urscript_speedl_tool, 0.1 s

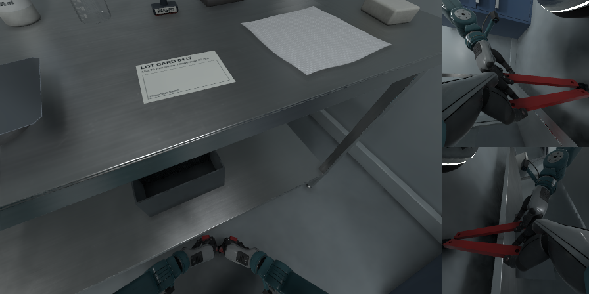R 44 789 121, -8 81 58, -97 -19 13, 12, tips 18 29 124, 15 66 125, 6 45 62. L -54 791 126, 7 77 64, -99 13 -5, 12, tips 18 -28 125, 15 -65 125, 6 -45 62. Base. Head 0 55. Camera 1055, 0 82 57, 100 0 0

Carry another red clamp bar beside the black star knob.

speedl(in_tool([-0.010, -0.022, 0.004, 0.20, -0.04, 0.00]), a=5) # right
rq_move(255) # right
set_thumb([0.000, 0.000, 0.000]) # right
set_index([0.000, 0.000, 0.000]) # right
set_middle([0.000, 0.000, 0.000]) # right
speedl(in_tool([-0.024, -0.001, 0.022, 0.09, 0.03, 0.32]), a=5) # left
rq_move(255) # left
set_thumb([-0.010, 0.008, 0.000]) # left
set_index([0.000, 0.000, 0.000]) # left
set_middle([0.000, 0.000, 0.000]) # left
set_base([0.000, 0.000, 0.00])
set_head([0.00, 0.00])
